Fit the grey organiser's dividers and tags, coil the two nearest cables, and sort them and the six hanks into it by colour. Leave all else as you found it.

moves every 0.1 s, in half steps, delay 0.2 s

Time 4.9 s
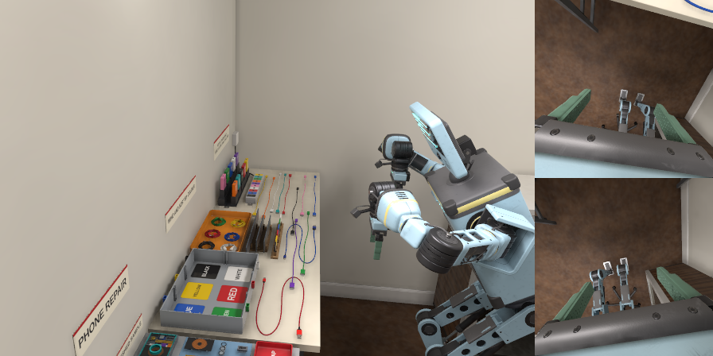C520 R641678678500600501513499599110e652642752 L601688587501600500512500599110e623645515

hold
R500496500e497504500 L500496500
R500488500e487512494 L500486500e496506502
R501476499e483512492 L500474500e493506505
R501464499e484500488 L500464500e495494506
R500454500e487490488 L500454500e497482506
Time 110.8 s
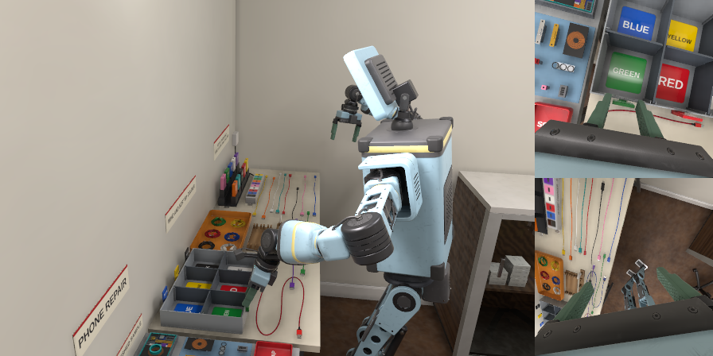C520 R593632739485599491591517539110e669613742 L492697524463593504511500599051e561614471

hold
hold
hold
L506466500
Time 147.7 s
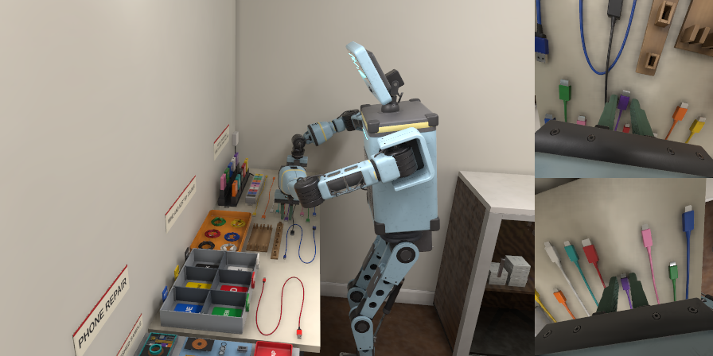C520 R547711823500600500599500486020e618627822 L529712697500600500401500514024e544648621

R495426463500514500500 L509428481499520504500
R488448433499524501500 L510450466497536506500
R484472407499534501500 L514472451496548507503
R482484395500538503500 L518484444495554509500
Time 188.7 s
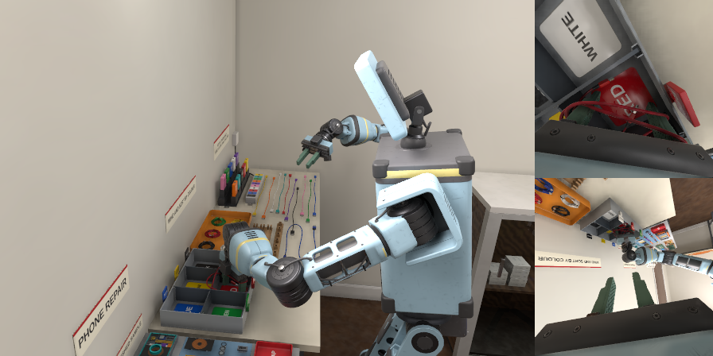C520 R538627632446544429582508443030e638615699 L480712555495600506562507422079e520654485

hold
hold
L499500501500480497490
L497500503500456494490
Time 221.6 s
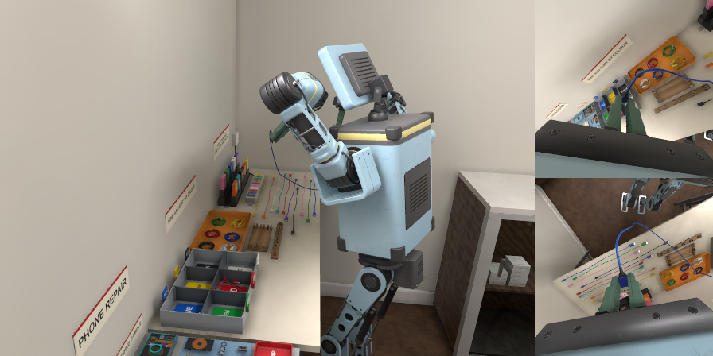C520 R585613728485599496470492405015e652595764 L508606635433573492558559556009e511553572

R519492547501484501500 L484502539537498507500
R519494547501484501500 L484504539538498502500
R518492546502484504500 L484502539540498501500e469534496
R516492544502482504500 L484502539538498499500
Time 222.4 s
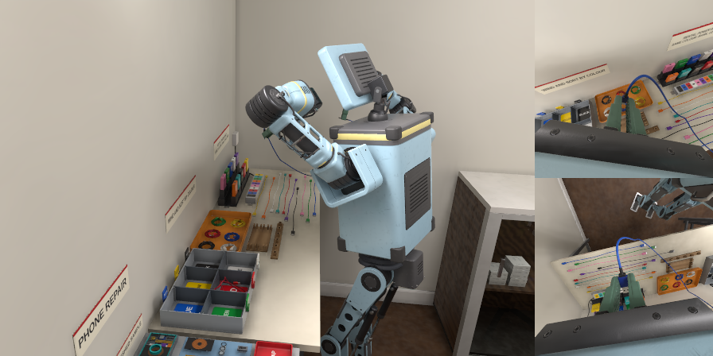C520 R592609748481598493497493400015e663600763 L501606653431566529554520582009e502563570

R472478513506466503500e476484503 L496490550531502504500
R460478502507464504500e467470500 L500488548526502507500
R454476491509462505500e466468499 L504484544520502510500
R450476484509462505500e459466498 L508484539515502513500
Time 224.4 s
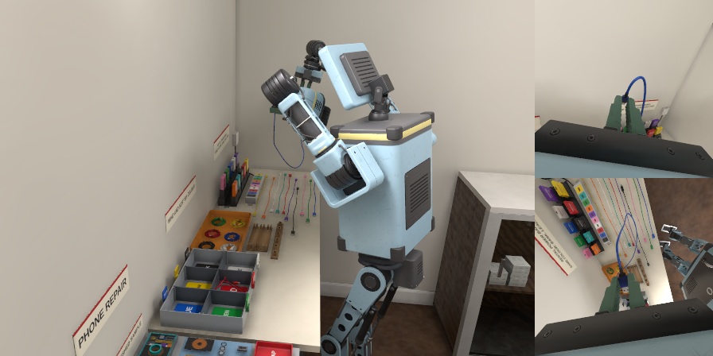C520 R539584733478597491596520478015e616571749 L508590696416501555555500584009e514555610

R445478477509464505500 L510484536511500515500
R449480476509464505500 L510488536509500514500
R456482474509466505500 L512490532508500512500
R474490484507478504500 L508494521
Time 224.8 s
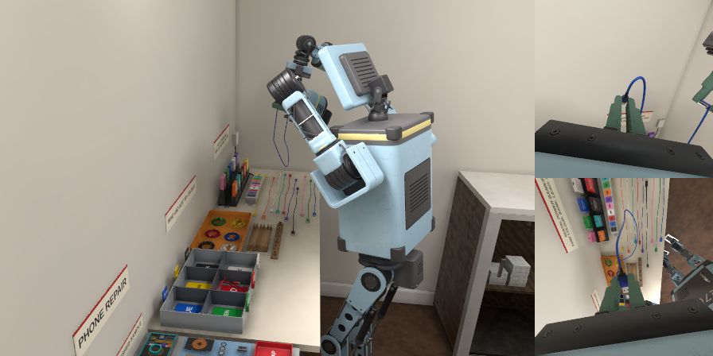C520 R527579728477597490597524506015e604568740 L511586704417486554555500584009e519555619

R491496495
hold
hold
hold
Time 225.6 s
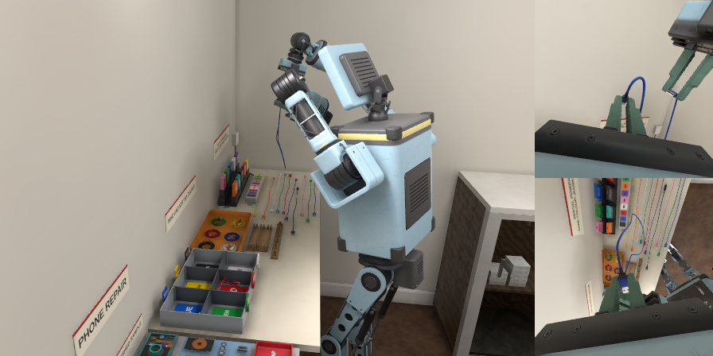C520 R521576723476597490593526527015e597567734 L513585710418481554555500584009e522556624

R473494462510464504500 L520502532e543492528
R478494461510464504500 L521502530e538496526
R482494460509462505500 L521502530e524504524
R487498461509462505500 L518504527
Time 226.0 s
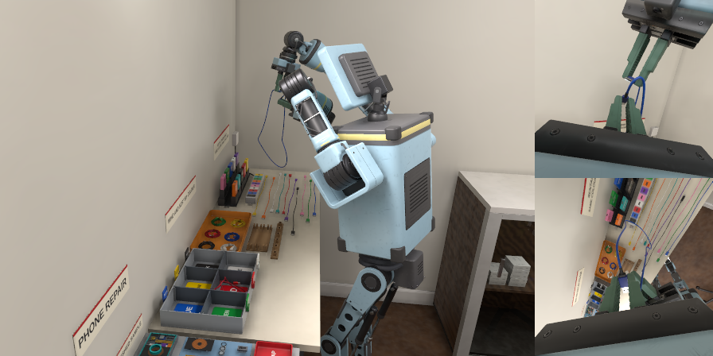C520 R515575715476597491581525553015e591566726 L517585716418479553555500584009e530556631

R499502459510464504500 L514504523
R518502457510464504500 L511504518
R543506455507464504500e530494532 L508504510
R563510454507464504500e550486543 L504504504
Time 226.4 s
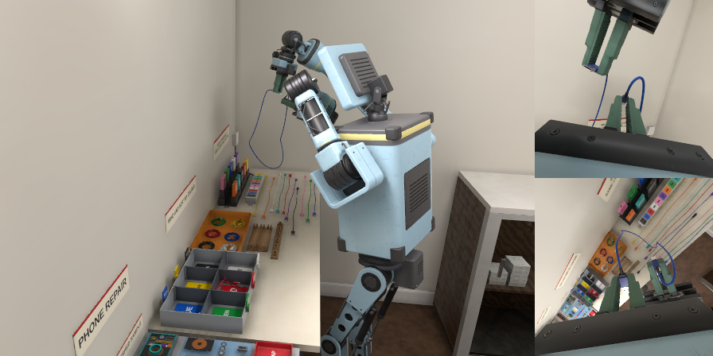C520 R515575706476597491562522575015e590566725 L520586721418479554555500584009e532557635

R574512454509464502500e553490543 L501504501
R576514458509462502500e542500540 L498506496
R571510478509462502500 L489502485
R566510508509464502500 L479502470
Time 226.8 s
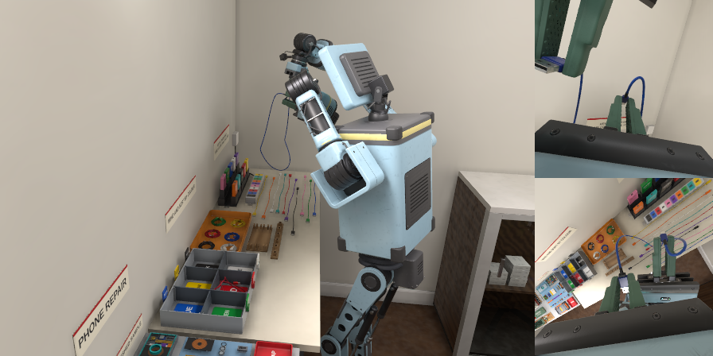C520 R530577696475596491538518591015e600564734 L521587722418479554555500584009e533558635

R562504542507464501500 L468498452501500501500
R557504571507464501500e562512548 L459496438
R557508583509468502500e570512547 L451490426
R559512580506474503500e570522547 L448482418
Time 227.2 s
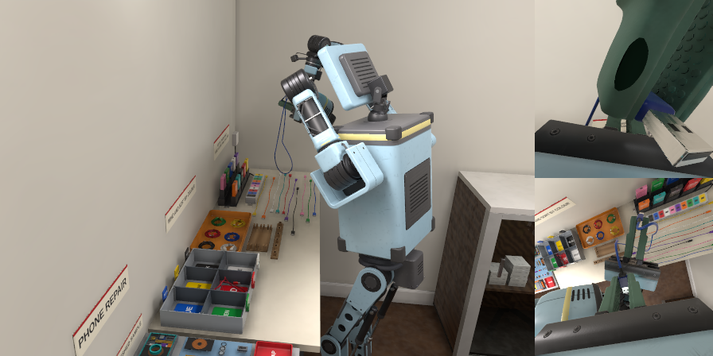C520 R543579704476597490512513598015e611567744 L514587712419479554555500583009e527555628

R559520572504486501500 L443474411e451482402
R557524565503494500500 L441462410e450490391
R557530562 L439462410
R557528559 L440458411e458506376
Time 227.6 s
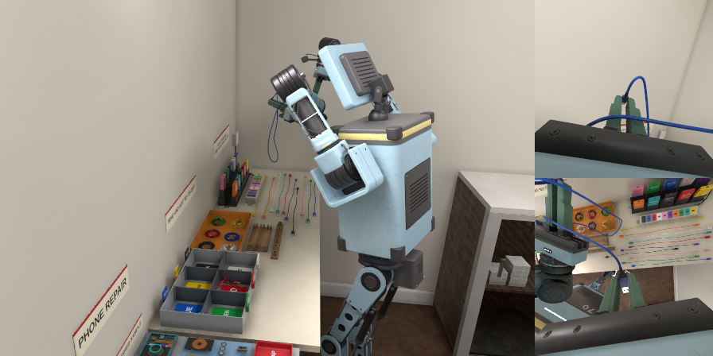C520 R556583720475596491499509600015e626574754 L503581694418479554555499583009e517551607

R558526558 L443456411e442534370
R558530561 L441460410e432564369
R556532561 L440462411e438580366
R555530558 L439458410e458584370
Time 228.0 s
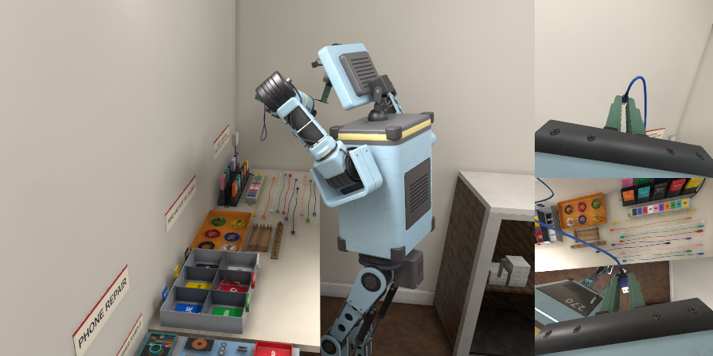C520 R568589732475596491499509600015e639582760 L490573675418479554555500583009e505557579

R557530559 L441458410500498500500e468592377
R560526559 L443456408e485590385
R557532559 L441464410e496592400
R552526555 L445462415
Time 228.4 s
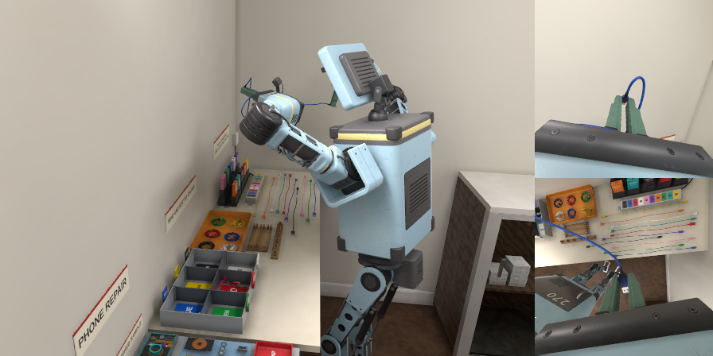C520 R581596745476596490499510600015e653590762 L478564656418479554555500584009e498576553

R533520535 L463478448
L486484477
L499498499
hold
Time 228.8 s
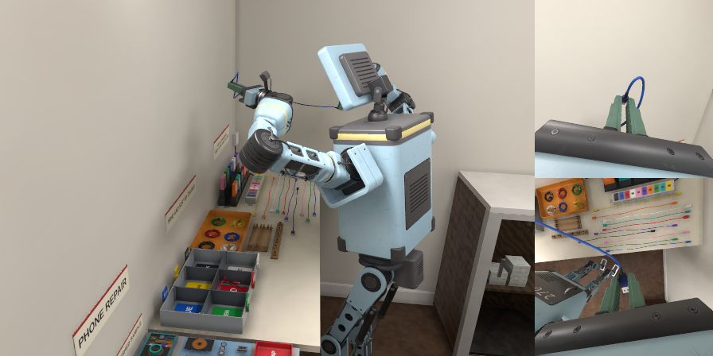C520 R588600752475596490499510600015e661595762 L470558644418479553555500584009e500587541

hold
hold
hold
hold
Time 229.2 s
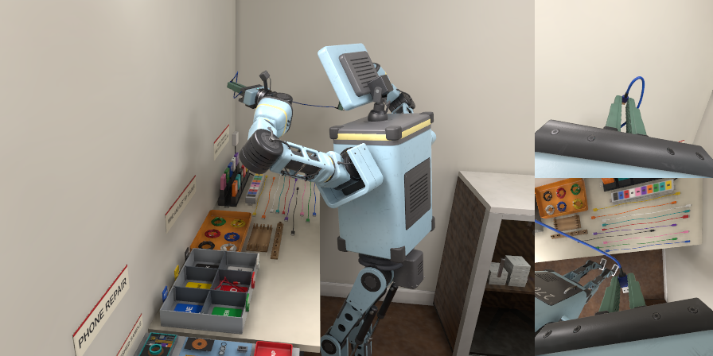C520 R588600752476597491499510600015e661595763 L470558644418479553555500584009e500587541

hold
hold
hold
hold
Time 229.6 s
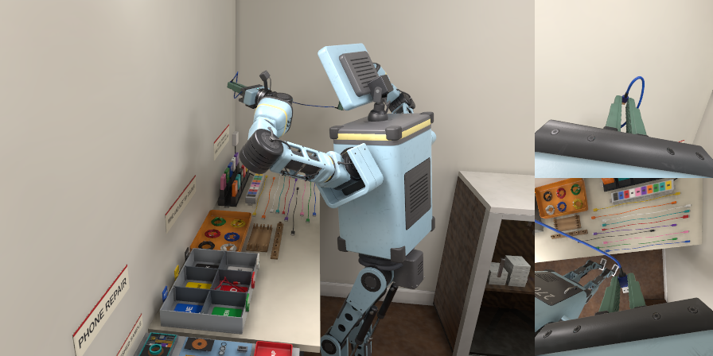C520 R588600752476597491499510600015e661595763 L470558644418479553555500584009e500587541

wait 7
R453486495501498514500 L518520537
R407470489500496530500 L538540574
R385466488503494535500 L546550595
R385466488506494538500e456484501 L545548594e480450609
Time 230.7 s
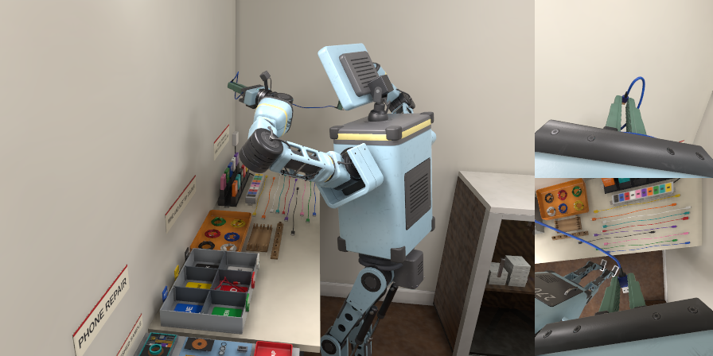C520 R581597751469595491497509600015e656593763 L473561649418479553555500584009e497582549

R390464484509496538500 L546546590e486454614
R394462483513498536500 L545544584
R393466484517498534500 L544546583
R392464486520498534500 L543542584500502500500
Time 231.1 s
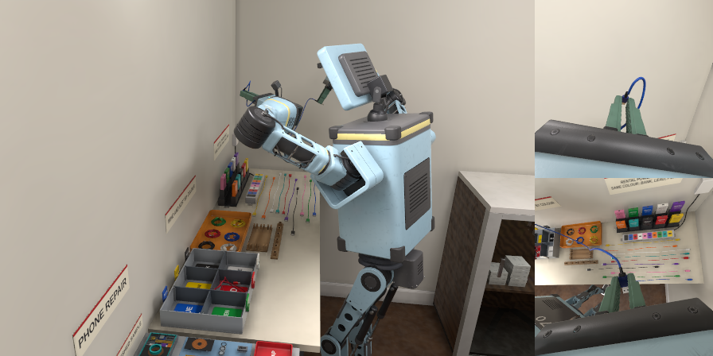C520 R558590749446584494492503600015e645591763 L482572668418479553555500584009e494574574

R396468487522500533500e451486491 L541544583e523470609
R400468485523502531500e451484488 L541542580e547450607
R406466485526504528500e448482486 L542538576e563444603
R406474488527504527500e443486486 L539546576e566456603
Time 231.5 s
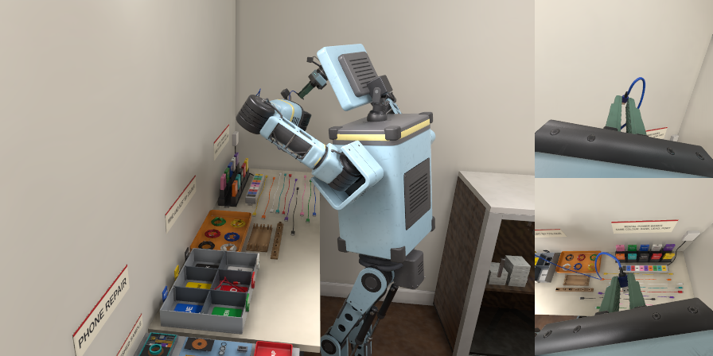C520 R535583746428569505493486599015e634587761 L491581686418479554555499583009e499567598

R404470487530504527500 L538540574e570468598
R410472483531504522500 L536536573e567482590
R419470470534502519500 L539532570e562494583
R430472458535500515500 L540528566e552504574
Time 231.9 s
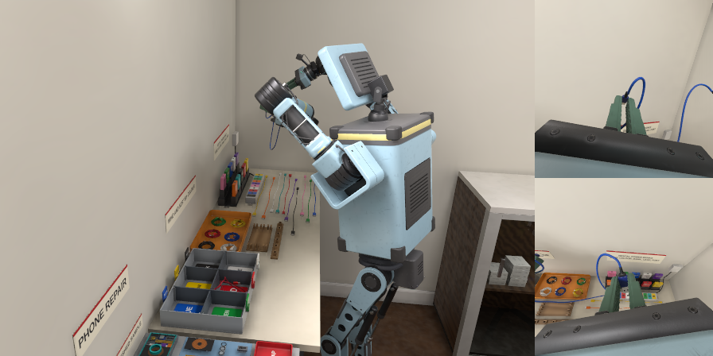C520 R515577743417553519500466594015e621584758 L500590702418479553555500584009e513560619

R448478445534494510500 L539524562e554504562
R467480435534490507500 L534514555e552504553
R503484428529490504500 L528508541
R534496426521494500500 L520510529
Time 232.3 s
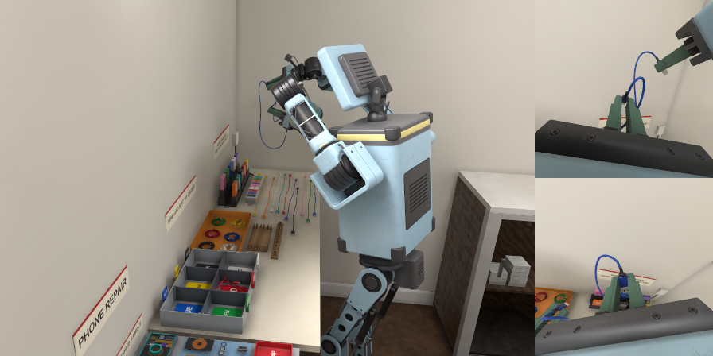C520 R501571733412539529502444583015e611579752 L508595716418479553555500584009e525561633

R558500436511496499500 L511504515
R569498447
R575502452 L499498499
R577502456499500499500 L496498496
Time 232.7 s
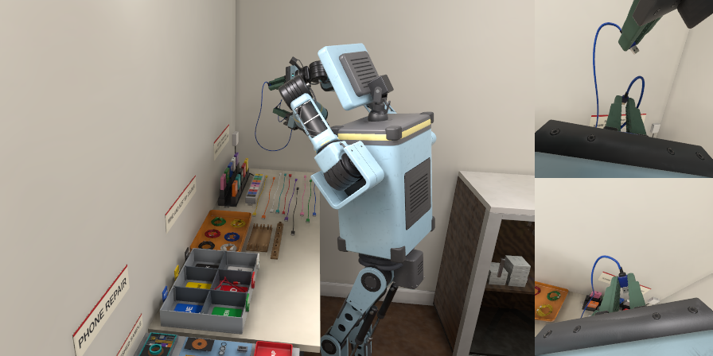C520 R509570719411534530499433574015e615575751 L511596722418479554555500584009e528562637

R578502479 L489498482
R578500506 L478496467
R570504542 L468496449
R559508569500504497500 L457492437
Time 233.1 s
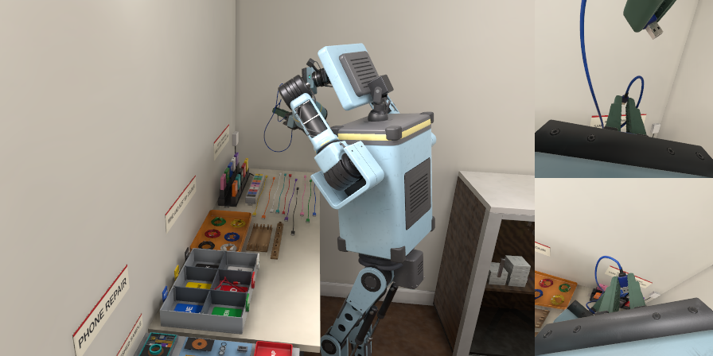C520 R526571712411534530499433574015e625574753 L510596719418479554555500584009e526561634

R549524580502510491500 L451480429
R542536573505518486500 L448464423
R534548558507524480500 L451452423e461478403
R526554545507528477500 L455446430
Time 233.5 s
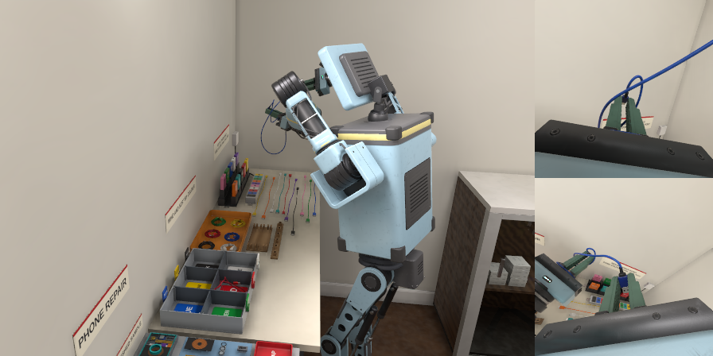C520 R539574726414537534500432574015e638580759 L501593705418479554555500583009e519555619

R522558541504530474500 L457444434
R523558543502530474500 L457442437e465502396
R526558543500528476500 L457442434e445530388
R523556540499526477500 L457446437e451536394
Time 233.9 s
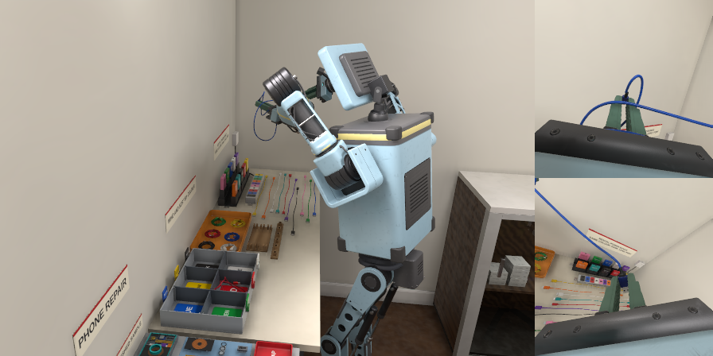C520 R545586736430549552503429571015e637579759 L491581690418479554555500583009e511553596

R514534523501518484500 L472464459e475522435
R506512508 Le493508481
hold
hold
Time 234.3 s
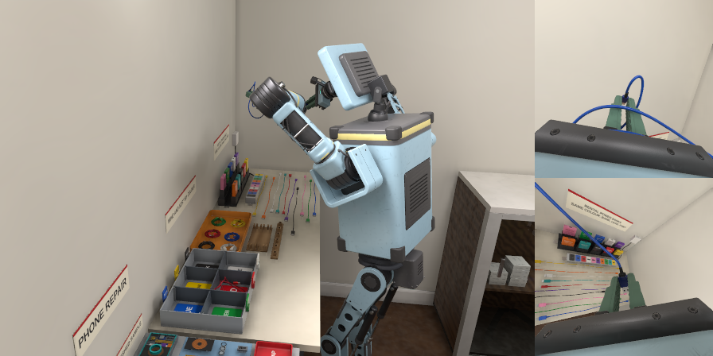C520 R549595742446557562504428570015e635579758 L484572680418479554555499583009e505558582

hold
hold
R497500497 L498500496
hold
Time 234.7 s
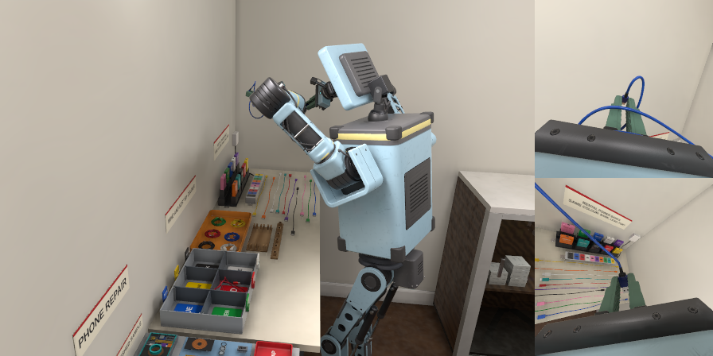C520 R549595743446557562504429570015e635579759 L484572680418479554555500584009e505558582

hold
hold
R485494492496496504500 L499500499516504488523
R471488485493492507500 L499500499534510474540
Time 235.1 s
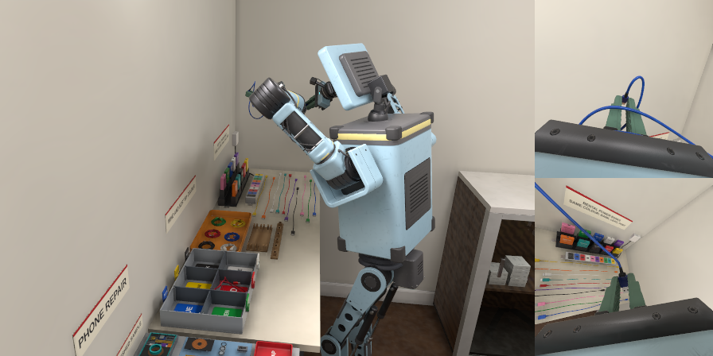C520 R549595743446557562504429570015e635579758 L484572680418479554555500583009e505558582

R465486482492492509500 L497502500541512470540
R465486482493492510500 L497502500544512469540
R468490479492490512500 L499502501545512468540
R472496475491488510500e491500498 L500502500548512465500
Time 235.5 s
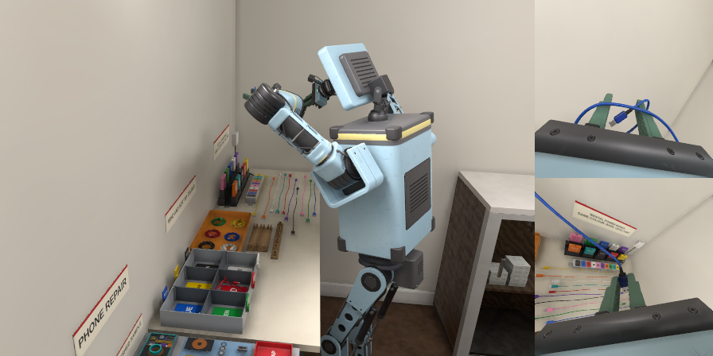C520 R542592739439557555505433574015e632579758 L484572680418481554557465574055e500563581

R476504470491490510500 L500500500549512466500
R478510467491490510500 L500502500551514465500
R480514466489490509500 L499504501549514463500e483528501
R480512466488488508500 L499502501549512463500
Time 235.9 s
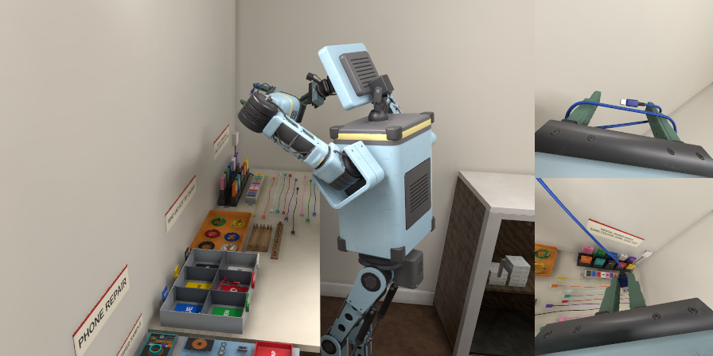C520 R536593733431555546504438579015e629580758 L484573680419483555549428550078e495571581

R478512464488488508500 L500500500549512463500
R477512466489490509500 L500500500549512463500
R475514464488490508500 L500502500549510463500
R474516463488488508500 L497502500550510462500
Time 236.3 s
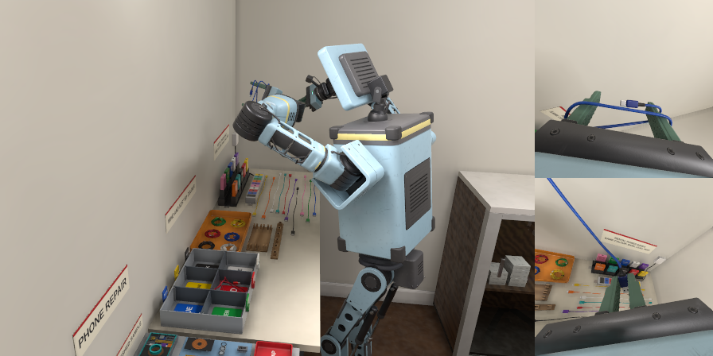C520 R532595726424554536501446584015e626583759 L484573680419486557528405515078e491577581

R474518463488488508500 L499502501550510462500e489526506
R474522460488490505500 L499502501549510463500
R474524460488490505500 L500500500549510463500
R471526463486488506500 L497504500550508462500
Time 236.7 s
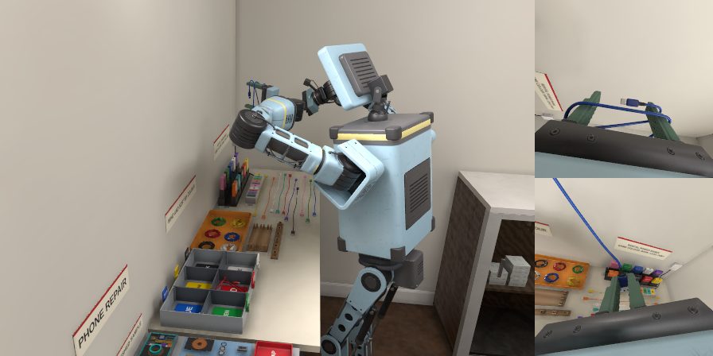C520 R526599718419553525497454589015e622586759 L484573680419487558499403478078e488583583

R469526466486488506500 L499502501550508462500
R467526471486490504500 L500502503549508463500e490526508
R470524473486490504500 L500502500549508463500
R476518476486488504500 L500502500549508461500
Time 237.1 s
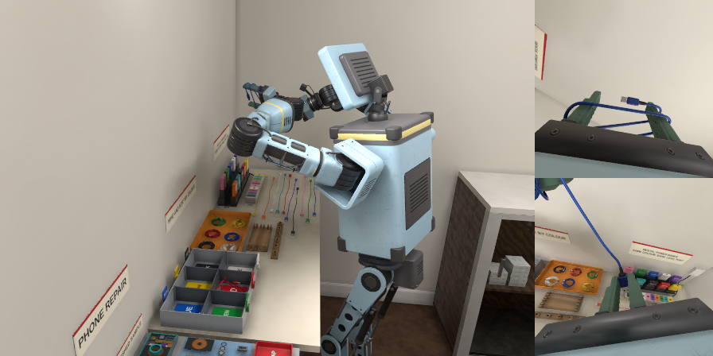C520 R519605710415552513491463592015e616591759 L483574681419489558471421445078e486590585

R486504482486488504500 L500500500549508461500
R495490490485488502500 L500500500549508463500
R501482493485488502500 L500502500549506463500e493530510
R501480490486488501500 L501504501549506461500
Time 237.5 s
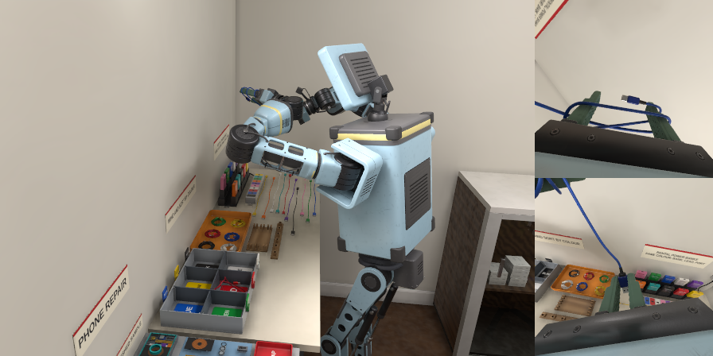C520 R516606706414550500484472595015e616596760 L483574680420491559449458425078e484597587

R496482486486490501500 L500502500549506461500
R492482482486490501500e499498499 L499502501549506461500e496530513
R490482478484488499500 L497502500549506461500
R489480477484488499500 L500500500549506461500
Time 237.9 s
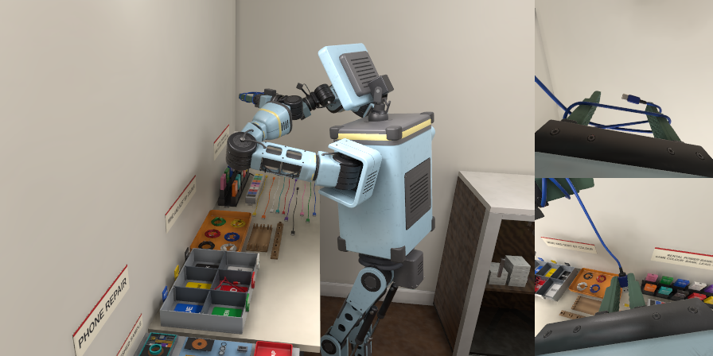C520 R515602703414549487476483596015e617596760 L483574681420494560440503420078e483604590

R486484477486488498500 L499502501549504461500
R485484475486488498500 L499502501549504461500e499522516
R483484477486488498500 L500502500547504459500e499514510
R483484477486490498500 L500500500545504462500e500514508
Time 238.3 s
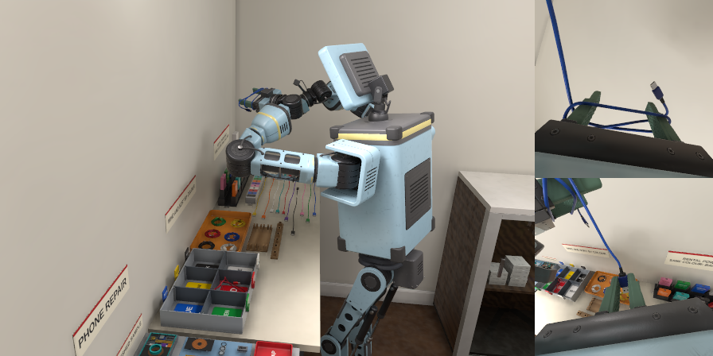C520 R512598698416548474467494594015e614597759 L483575681421496561445548432078e483610593

R489488485 L500498500529502477500
R497498494497498500500 L500500500
R500502500 L500502500501500499500
hold
